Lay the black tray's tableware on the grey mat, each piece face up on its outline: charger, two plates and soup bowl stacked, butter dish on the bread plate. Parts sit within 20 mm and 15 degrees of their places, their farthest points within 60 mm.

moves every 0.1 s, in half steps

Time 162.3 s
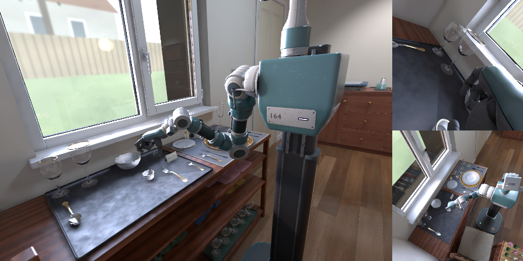C518 R448583428469595502405469508026t516518607i516575608m507544574r490540566l478539559e549590452

B501500515
hold
hold
R501500498i500499500 B500500500
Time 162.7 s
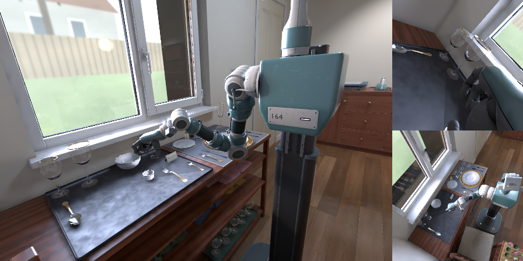C518 R447583423469595501405469504026t516518607i516575608m507544574r490540566l478539559e548590451

R490502493500496500500t501506499i501495500
R476508485500492497500t502510499
R451516472501484496500t501509500i500495500
R430522460500476493500t500501500i500495500
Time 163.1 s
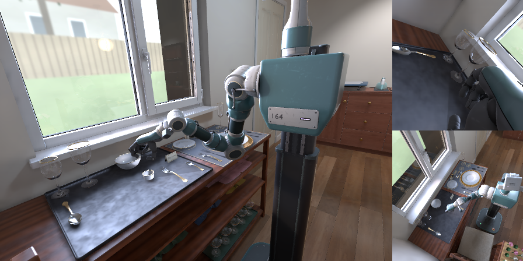C518 R442584420470595499405470499016t517526606i517570608m507544574r490540566l478539559e543590452

R408528449501468491500i500495500
R397532441503464490500t500499500
R391534439503462490500t500502500
R391534436503462490500t500500499i500499500
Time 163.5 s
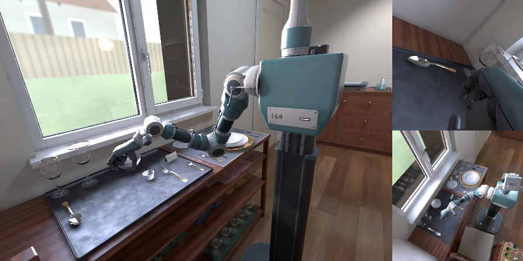C518 R422591409478597495406478476014t517526607i517566608m507544574r490540566l478539559e522586453

R391534436503462490500t500502499i500497499m500500499r500500499
R391534436504460491500t500502500i500501500m499500500r500500501
R391534439504460491500t500502500i500498499r500500499
R393534440506462492500i500501500r500500501
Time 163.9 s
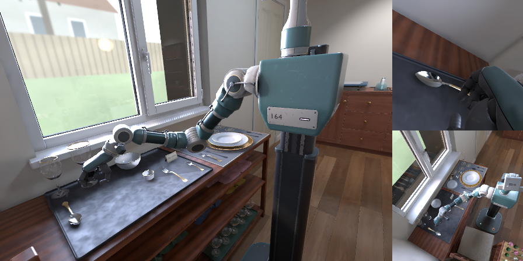C518 R400598396488599493414486451012t517528606i518565607m506544574r490540566l478539559e498575447

R404530446505466493500
R417524451503472495500
R442516464502480497500
R463508476503486500500
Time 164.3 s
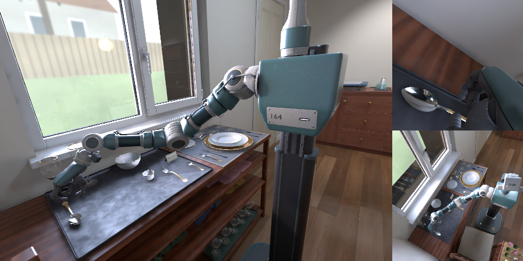C518 R383604387495600494425492435011t517528606i518565607m506544574r490540566l478539559e481564432

R485504487502492501500
hold
hold
hold
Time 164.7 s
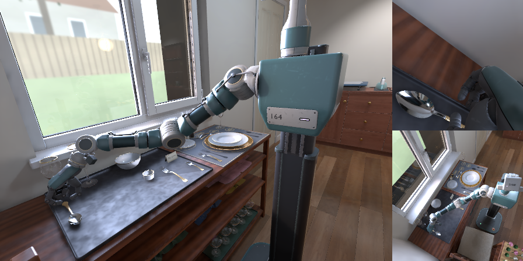C518 R381605385495600495427493432011t517528606i518565607m506544574r490540566l478539559e478562429

hold
hold
hold
R504496501
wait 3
R503512502
R503526502
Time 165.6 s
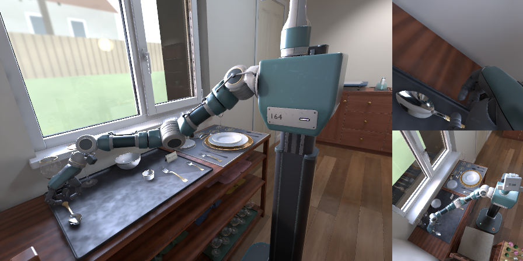C518 R381605385494600495427493432011t517528606i518565607m506544574r490540566l478539559e478562429

R506544502500502500500
R504548501
R507546500500502500500
R504530501
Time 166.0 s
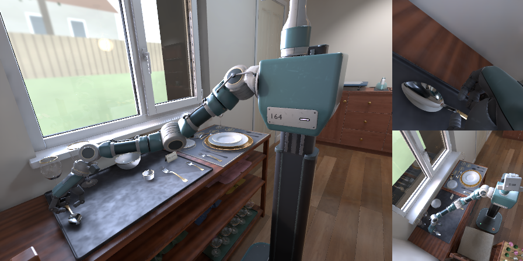C518 R381615386495600495426493433011t517528606i518565607m506544574r490540566l478539559e479564427

R504518501
R504510501
R503504500
hold
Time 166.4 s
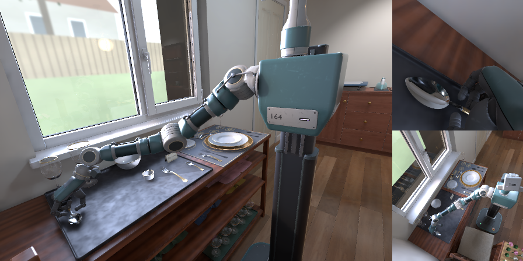C518 R381618386495600495426493433011t517528606i518565607m506544574r490540566l478539559e479564426

R503498500
hold
hold
R504498501t500504501i500496501
R504500501
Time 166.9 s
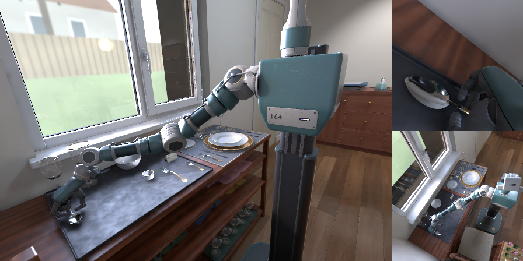C518 R381618386495600495426493433009t517530606i518564608m506544574r490540566l478539559e479564426

Ri500495500
R503500500t501503500i501494500
Ri501494500
Rt501502500i501494500
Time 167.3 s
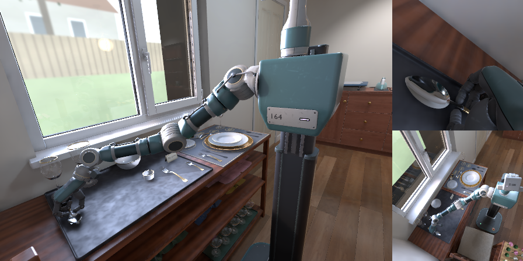C518 R381619386495600495426493433002t518533607i519557609m506543574r490540566l478539559e479564426

Rt500502499i501494499
Rt500503499i501494499
Rt499503500
Rt500500499i500499499r500500499
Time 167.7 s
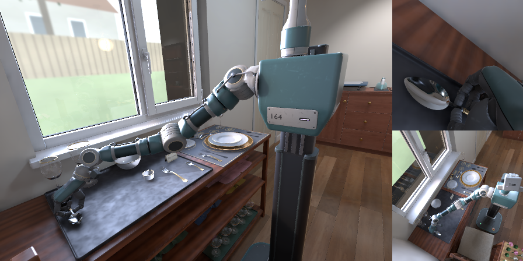C518 R381618386495600495426493433000t517535607i519553609m506543574r490540566l478539559e479564426

Rt500502498i500497498m501500498r500500498l501500499
R504496501t501504497i500495497m501500497r500500497l501500497
R504490501r500500497
R504482501t501506498i501495497m500500497r500500497
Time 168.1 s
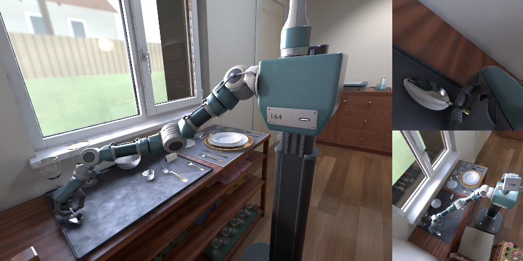C518 R381618386495600495426493433000t518535606i519552608m507544571r490540563l479540557e479564426

R504468501i501495497m500500497r500500497l500500498
R504456501m500500497r500500497l500500498
R503436502m500500497r500500497l500501498
R505420503500502500500
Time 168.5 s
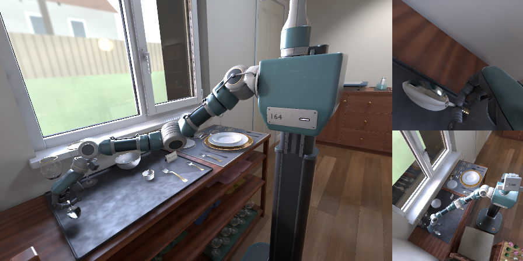C518 R381610386494600495426493433000t518536606i519552608m507544568r490540560l479540554e479563429

R507402507500508500500m500500497r500501497l500501498
R512390514501516498500
R515378523501522498500m500500497l500501498
R519372528502526497500e493478524
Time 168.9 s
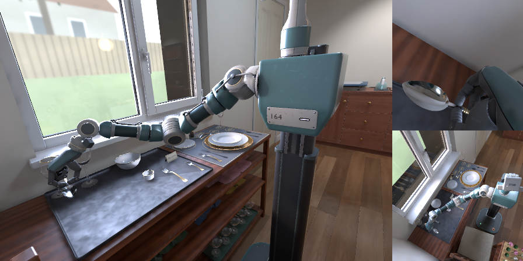C518 R383589388494600496420493440000t518536606i519552608m507544565r490541558l478541552e479560435

R521370532502530497500m500501498r500501499l500501499e488472521
R523376533501534496500
R526398543501542496500
R531424549502548494500r499501499
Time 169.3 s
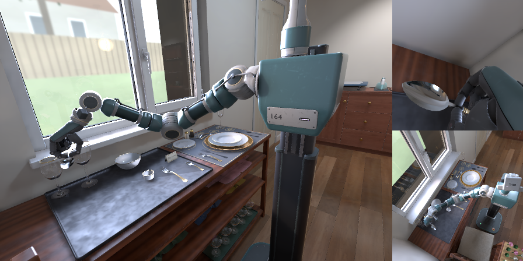C518 R387564397496600498406496465000t518536606i519552608m507545563r490542557l478542551e477555440

R533456553503552492500
R532478552502550494500
R524494542502540494500
R519498528501528496500
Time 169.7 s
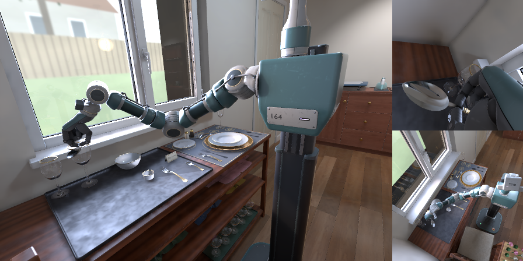C518 R393560407500600500400500495000t518536606i519552608m507545563r490542556l478542551e478555444

R510498514
hold
R503500500501500498500
hold
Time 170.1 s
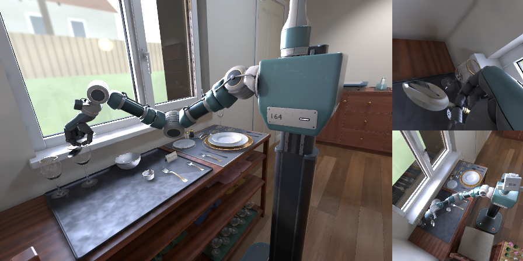C518 R393560408501600500400501499000t518536606i519552608m507545563r490542556l478542551e478555444

hold
B499500498
B497501491
B493502481
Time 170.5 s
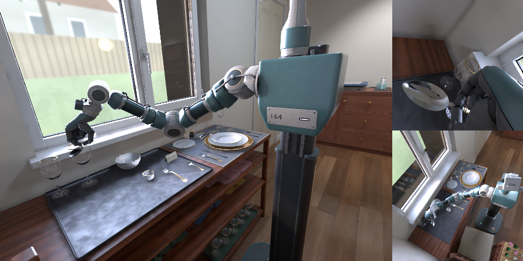C518 R394560410502600500400502500000t518536606i519552608m507545563r490542556l478542551e479555445

R506496502499500502500 B489503470
B486504460
B483505451
B480506443
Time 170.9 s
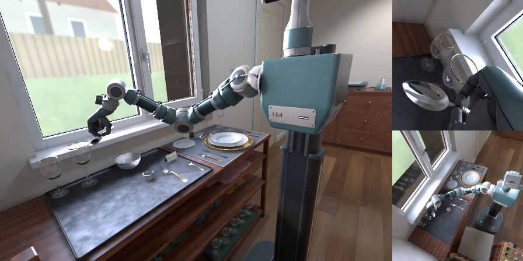C518 R402560436501600500401501512000t518536606i519552608m507545563r490542556l478542551e489555459

B477507435
R503498500 B475508428
B473509422
B471510418
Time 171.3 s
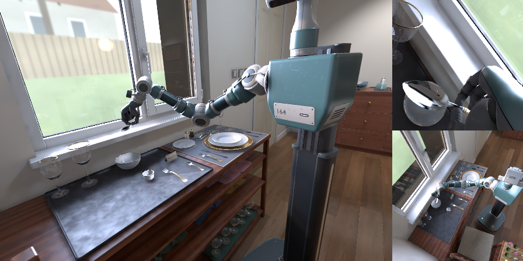C518 R422560478501600499405501532000t518536606i519552608m507545563r490542556l478542551e511555482

B470510415
B469510413
B469510412
B469511413
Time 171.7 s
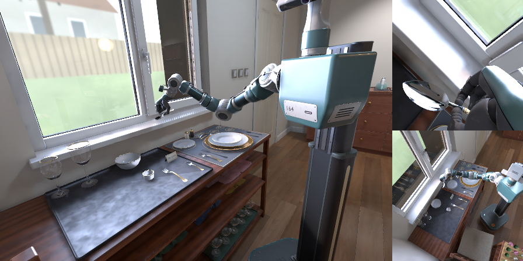C518 R458560522501600499416501554000t518536606i519552608m507545563r490542556l478542551e544555504

B470511414
B472510417
B473509421
B475508427
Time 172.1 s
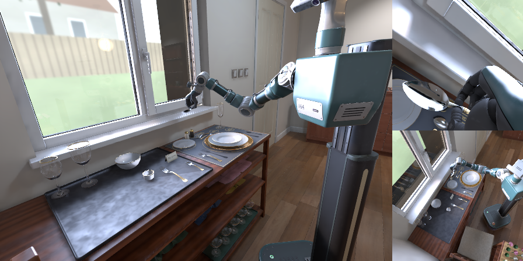C518 R499560554500600499430501572000t518536606i519552608m507545563r490542556l478542551e580555517

B476507434
B479506441
B482506449
B486505458
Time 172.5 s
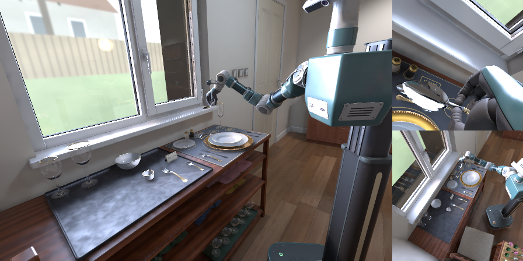C518 R532560570500600499443501582000t518536606i519552608m507545563r490542556l478542551e608555521

B489503468
B492502478
B496501488
hold
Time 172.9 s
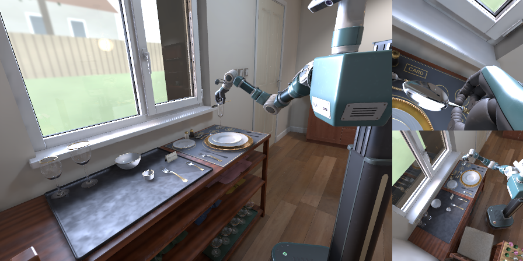C518 R545560574500600499447501585000t518536606i519552608m507545563r490542556l478542551e620555521

hold
hold
hold
hold
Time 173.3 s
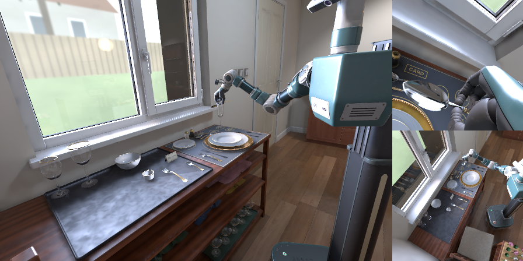C518 R544560574500600499447501585000t518536606i519552608m507545563r490542556l478542551e619555521

R511504498500506500500
R520514497498516499500
R536530498497528498500
R552540500497540498500
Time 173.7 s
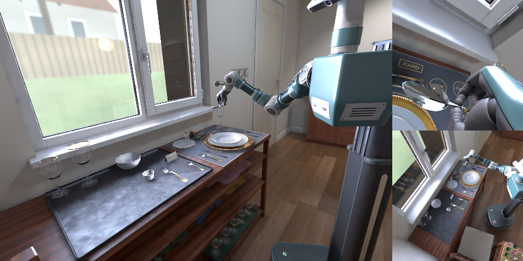C518 R549564574501600497459503591000t518536606i519552608m507545563r490542556l478542551e621557520

R566552500494552498500
R573560501494558498500
R576564500493562500500
R576564500493562500500
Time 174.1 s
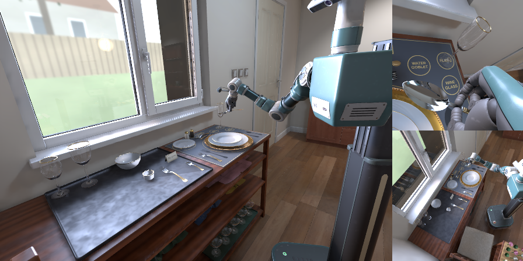C518 R563576575499600493498507600000t518536606i519552608m507545563r490542556l478542551e626565515

R577562499493562500500
R577562499493562500500
R579564500493562500500
R576564500493562500500
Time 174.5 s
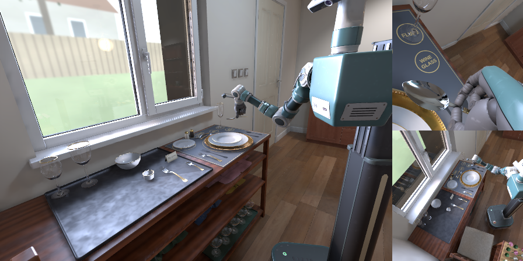C518 R578589575494599489539513591000t518536606i519552608m507545563r490542556l478542551e630572509

R573566501493558503500
R566566500495552504500
R553572498496540502500e510520475
R537574497497528500500e508518479
